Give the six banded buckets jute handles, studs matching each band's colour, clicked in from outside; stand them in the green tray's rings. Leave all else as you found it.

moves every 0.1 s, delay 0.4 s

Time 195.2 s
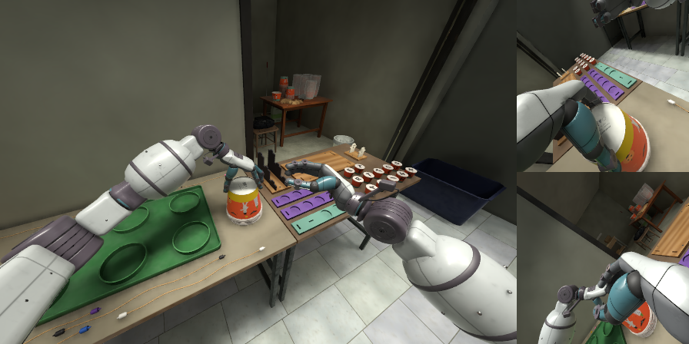C535 R527576352401500514514500599040t521528654i533588655m509588654e646618238 L488614387500600500403500477119t521517651i530375655m506377655e391592303 E500535

hold
L499499500
L499493500
L499480500
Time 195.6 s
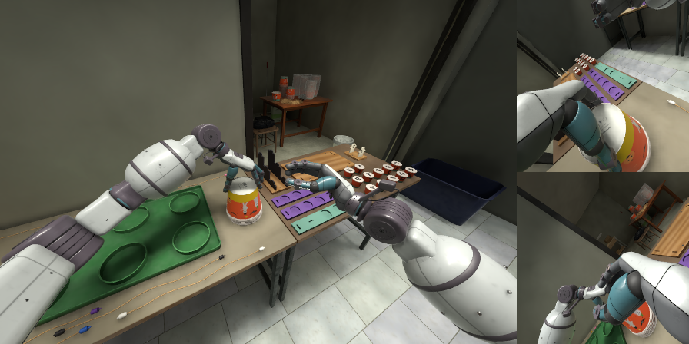C535 R527576352401500514514500599040t521528654i533588655m509588654e646618238 L488614387501600500403501477119t521517651i530375655m506377654e391592303 E500535

L500466500
L501452500e501475512
L501443500499499500500e502470514
L499441501496496499500e504471514
L498448500492493497500e505477511
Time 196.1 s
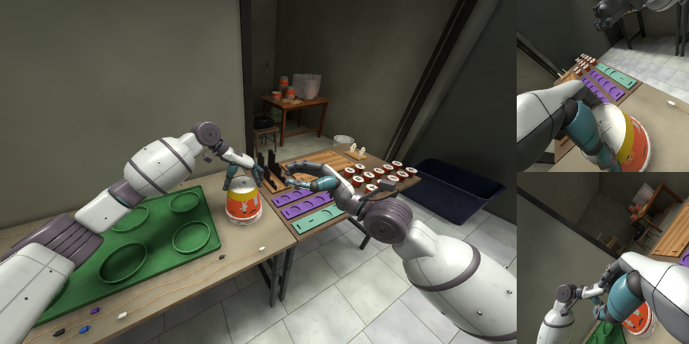C535 R527576352401500514514500599040t521528654i533588655m509588654e647618237 L487609387500600500403500477119t521517651i530376655m506377654e391589305 E500535

L495462500485486493500t501489503i499500499m500503500e502486506
L492476499478479490500e497496500
L489487498473475486500e491508492
L488491497472473483500e485516485
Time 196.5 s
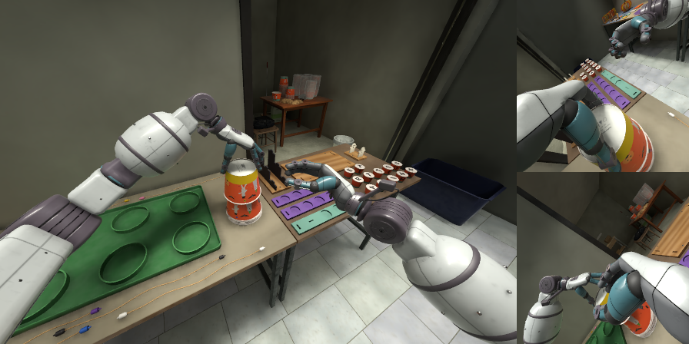C535 R527576352401500514514500599040t521528654i533588655m509588654e646618238 L487585387501600497404500473117t521515651i530377656m506378654e392577311 E500535

R496500501 L487493496474472479500e478525476
R492501501 L487495494476472477500i500501500e472532468
R484501502 L486498492478472474500t500490503i500502500m501503501
R478501504 L486503490481472472500
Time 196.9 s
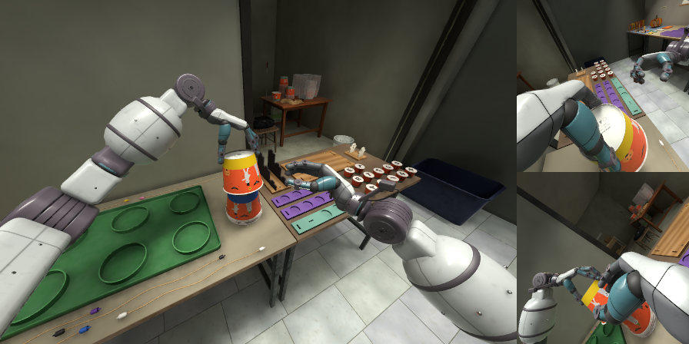C535 R527576352401500514514500599040t521528654i533588655m509588654e646618237 L485575385524592468417502444114t522513652i529378656m506379654e389579308 E500535

R480500504 L487508489485473471500t500488503m501503501e465539441
R486500502 L489511488488474471500e468537438
R493501500 L491512487491476471500e476538438
L492514486494477472500e484538440
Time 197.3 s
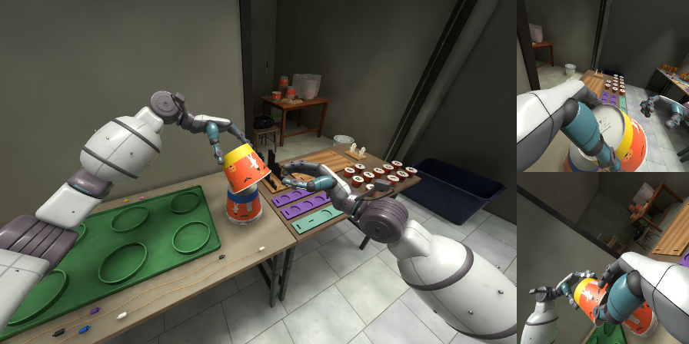C535 R523576353401500514514500599040t521528654i533588655m509588654e640624241 L481571382567562460447501415113t521513652i530378656m506379655e376593291 E500535

R500500500 L493511488496480477500e490530449
L495510490497486483500e495521464
L497506493499492489500
hold
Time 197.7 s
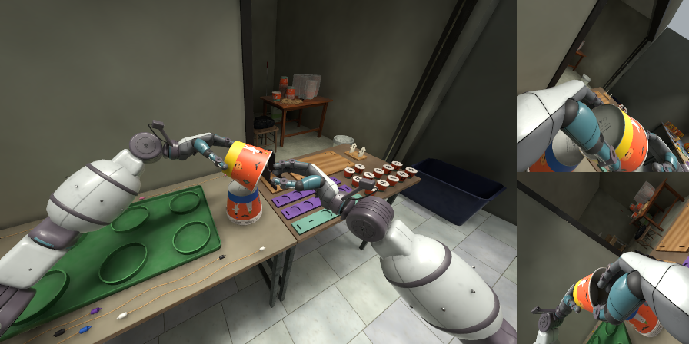C535 R518576354401500514514500599040t521528654i533588655m509588654e636628243 L478574378596522483483501402111t521511653i530378656m506379655e366608267 E500535

Lt500492502i500502500m500503500
hold
hold
R494501502500500501500t500505500i500497500m500497500
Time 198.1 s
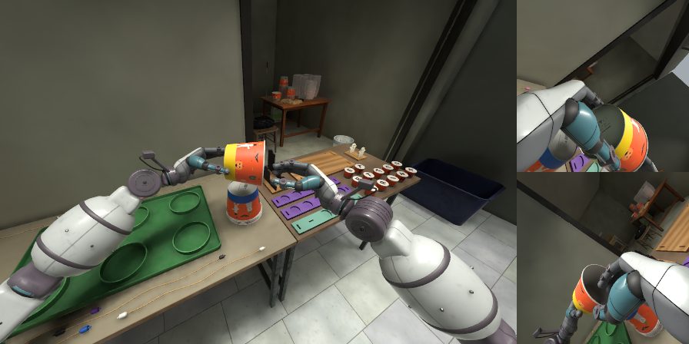C535 R518576354401500514514500599040t521528654i533588655m509588654e635628243 L476576376600501501501500400110t521510653i530379656m506380655e365614256 E500535

R486502503500500502500t500506500i500495500m500495500
R476503505500500503500t500506500
R470502506501500503500t500505500i500495500m500495500
R470501506t500505500i500495500m500495500
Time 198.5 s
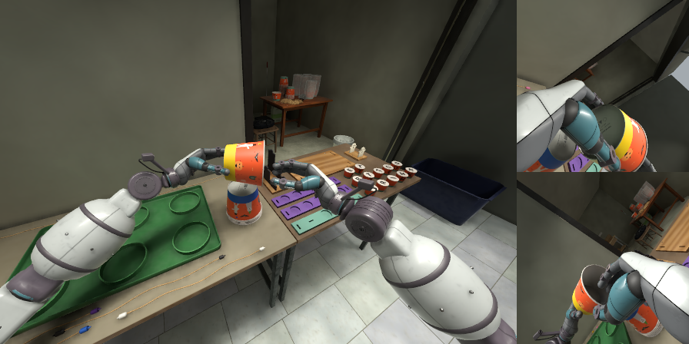C535 R517576354401500514514500599039t521528654i533588655m509588654e634629243 L476576375600501501501500400110t521511653i530380656m506380655e365614256 E500535

R476500504t500505500i500495500m500495500 L500500500
R486499502t500505500i500495500m500495500
R494500500t500505500i500495500m500495500
Rt500505500i500495500m500495500 Lt501491502i499500499
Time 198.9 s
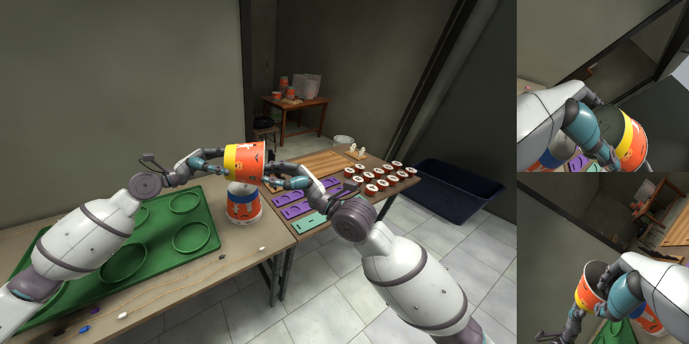C535 R507577356401496513513500599027t521535654i533582655m509582655e621638248 L476576375600501501501500400110t521511653i530380656m506380655e365614256 E500535

R500500500t500505500i500495500m500495500
Rt500505500i500495500m500495500
Rt500505500i500495500m500495500
Rt500505500i500494500m500495500
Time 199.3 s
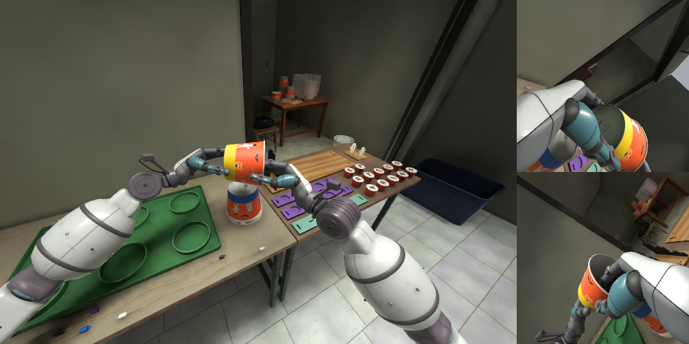C535 R502577357401496514514500599014t522541654i533576655m509576655e616640250 L476576375600501501501500400110t521511653i530380656m506380655e365614256 E500535

Rt500506500i500494500m500495500
Rt500502499i500499499m500500499
Rt500505498i499498499m500499499
Rt500508496i499497498m500499498
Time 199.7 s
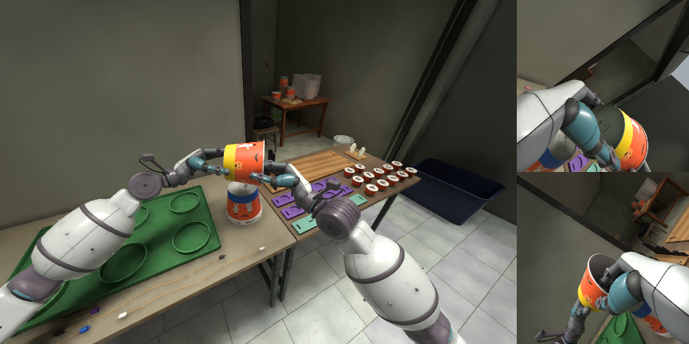C535 R502577357401496514514500599003t522547654i533570655m509570655e616640250 L476576375600501501501500400110t521510653i529380656m506380655e365614256 E500535

Rt500510496i499495498m500497498
hold
Rm500498499
Rt501508498
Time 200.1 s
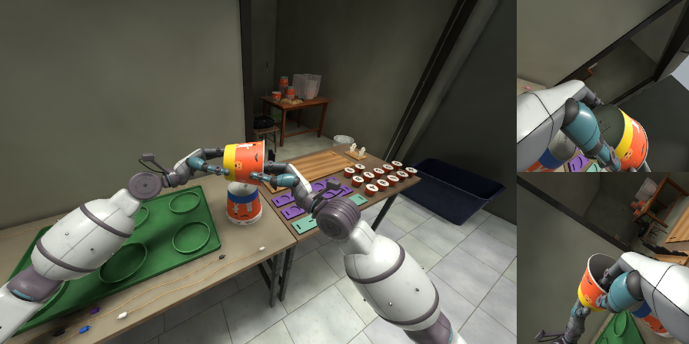C535 R502577357401496514514500599000t522549653i533569655m509567654e616640250 L476576376600501501501500400110t521511653i529380656m506380655e365614256 E500535

Rm500498500
Li500500499m499502500
Lt501494502
Lt500498501m500501500
Lt500501500m501500500
Li500499500m501499500
Lt500499500i500498499m500498500
Li500497499m500498500
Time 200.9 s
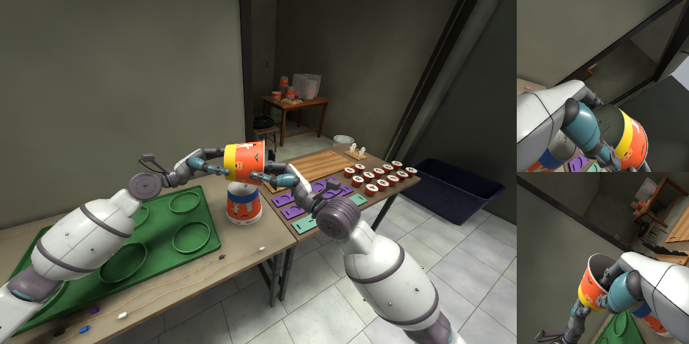C535 R502577357401496514514500599000t522550653i534568654m509566653e616640250 L476576376600501501501500400110t521511653i529380656m505381655e365614256 E500535

Rm500498499 Lt500501499i500496498m500497500
Lt501505498i500489495m500490499
Lt501510495i500481490m500485496
Lt500512494i501476485m500485494
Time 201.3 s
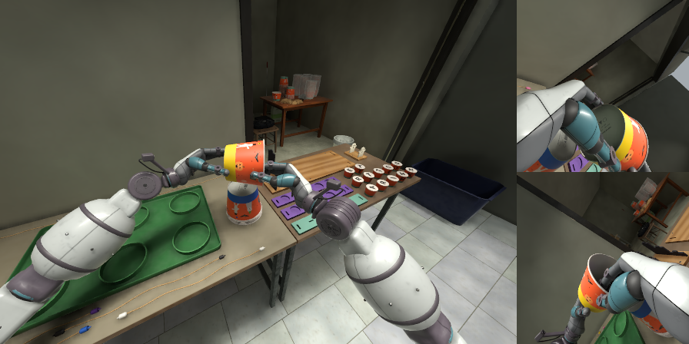C535 R502577357401496514514500599000t522550653i533568654m509566653e616640250 L476576376600501501501500400114t521513652i529378656m506379655e365614256 E500535

Lt500510494i501480486m500487493
Li501491494m500492495
Li500499501
Li500504504
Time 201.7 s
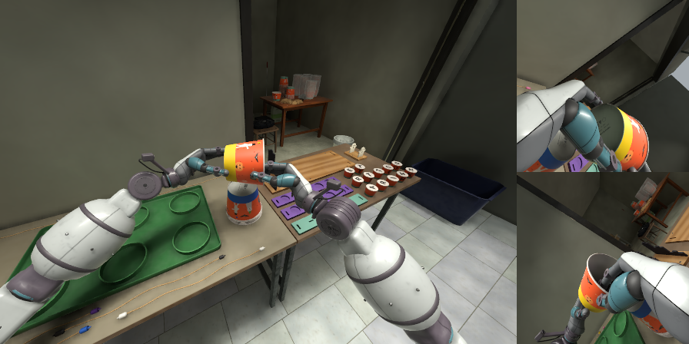C535 R502577357401496514514500599000t522551653i533568654m509566653e616640250 L476576375600501501501500400119t522520649i529367652m506367653e365614256 E500535

L498500500i500504503
L492500500i500503502
L484500500
R503500499 L473500499
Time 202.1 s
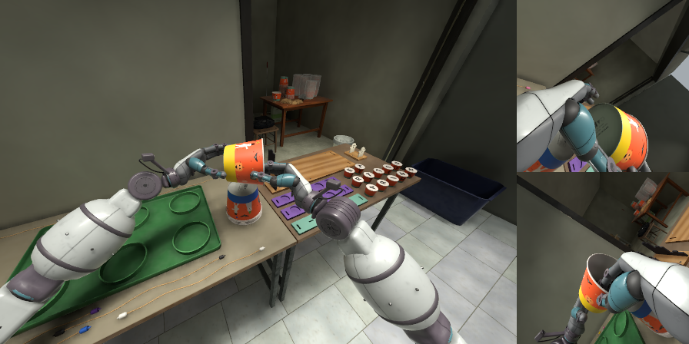C535 R502577357401496514514500599000t522551653i533568654m509566653e616640250 L476576375600501501501500400119t522527644i530354643m506357647e365614256 E500535

R508499499 L464500498500500502500
R513494500500499495500e524482506 L457501495500502508500
R514488503501498489500e532469518 L453502491501504515500
R507480510502496480500e522466537 L450503486502506524500
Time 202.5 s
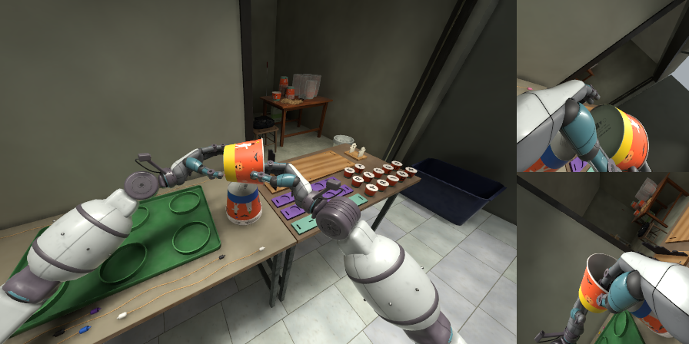C535 R502577357401496514514500599000t522551653i533568654m509566653e617640249 L471576375600501501501500400119t522527644i530357645m506357647e363615253 E500535

R498476517503495472500e500470555 L449505481502507531500
R488477525505494467500e480472568 L446505478503508535500
R481483530506494464500e465473573 L447506477503508536500
R477488533508494464500e453474571 L448506477505508537500
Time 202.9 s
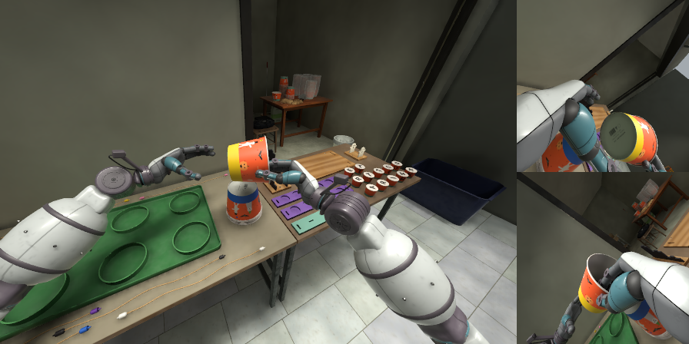C535 R507574358401507512512498599000t522550653i534568654m509566654e626630257 L452578372599516498498500400119t522527644i530357646m506357647e353604246 E500535

R476492534510494464500e450473565 L449507476506508537500
R474495534513494465500t500508498m499496498e461463557 L450507475507508537500
R474496533515495465500e475453550 L451507475508508536500
R476500531517495466500 L452508475508508534500
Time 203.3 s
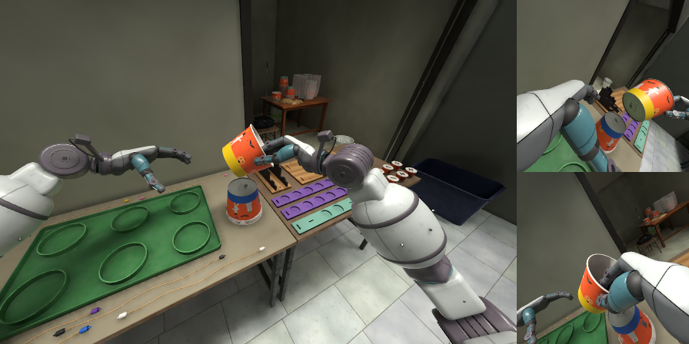C535 R502568368415552506499487599000t522550653i534568654m509567654e612619286 L430582362578562490486501401119t522527644i530357646m506357647e340580239 E500535

R478507528518495469500 L453510475508508532500
R481518523517496474500 L456509477507506525500
R485526518514497479500 L461508480505505517500
R490526513510498487500 L473506486503503509500
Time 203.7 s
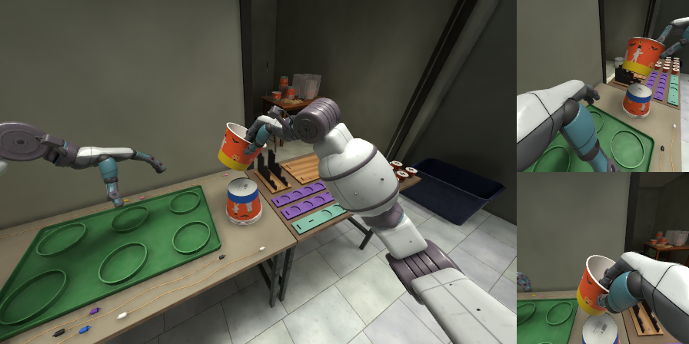C535 R492568383450585514480473594000t522550653i534568654m509567654e599601308 L406587352534594492475501403119t522527644i530357646m506357647e333558228 E500535

R494520509505499494500 L484503492
R497512505502499498500 L493502497
hold
hold
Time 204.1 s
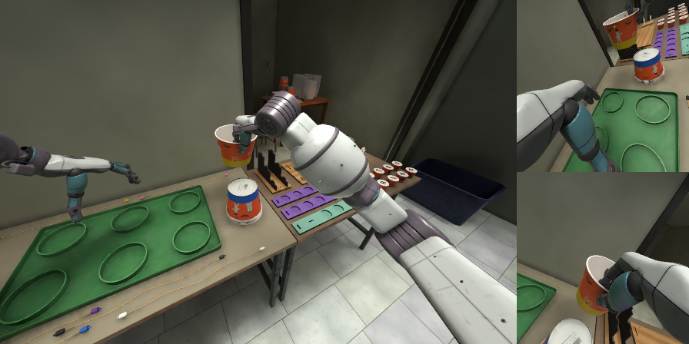C535 R486576393481593531463464585000t522550653i534568654m509567654e595595313 L387591343501600499466500406119t522527644i530357646m506357647e331529214 E500535

hold
hold
hold
Lt500499500m500502500
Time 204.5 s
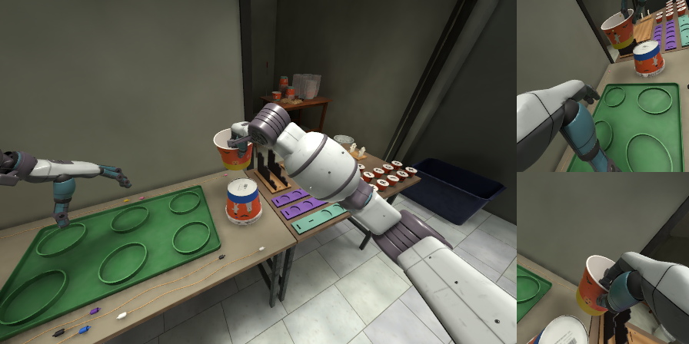C535 R485580395484593534460463584000t522550653i534568654m509567654e594596312 L384592341500600500466500406119t522527644i530357646m506357647e332526212 E500535

Lt499497503i497504503m500520502
Lt500493505i494508505m500563489
Lt501489507i493512507m502581462
Lt500489506i494510505m503565446
hold
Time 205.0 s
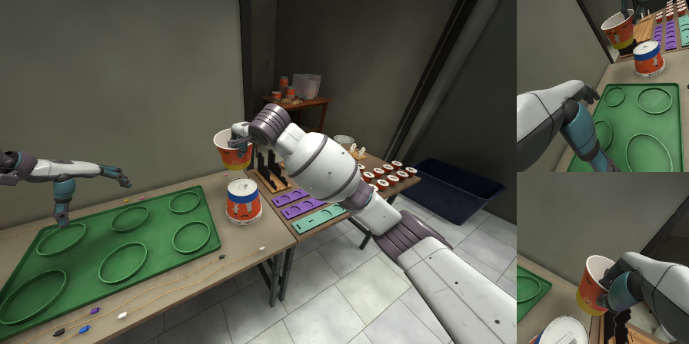C535 R485580395484593534461463584000t522550653i534568654m509567654e594596312 L384592341500600500466500406119t522527644i530357646m506358647e332526212 E500535

Li499503501
Lm500501494
Lm500500498
hold
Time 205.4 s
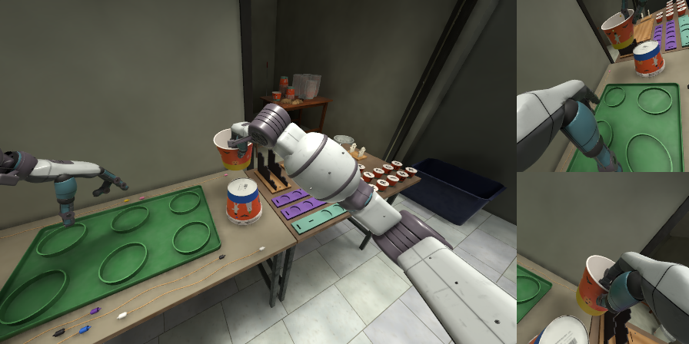C535 R485580395484593534461463584000t522550653i534568654m509567654e594596312 L384592341500600500466500406090t522516651i522368652m508442605e332526212 E500535

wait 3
Rt499507497m500495497
B500500502
B498500509
B496500521
B493500534
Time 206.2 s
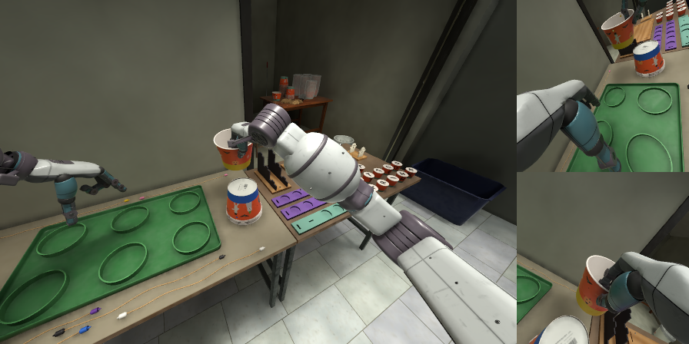C535 R485580395484593534461463584000t522550653i534568654m509567654e594596312 L384592341500600500466500406084t521514652i522372653m509445593e332526212 E500535

B491500546
B489499556
B487499565
B486498571
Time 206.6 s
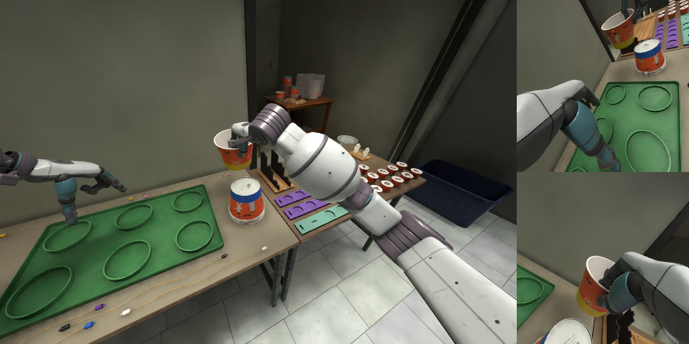C535 R485580395484593534461463584000t522550653i534568654m509566653e592596313 L384592341500600500466500406084t521514652i522372653m509445593e331526209 E500535

B485498575
B485498577
B485499577
B485499575
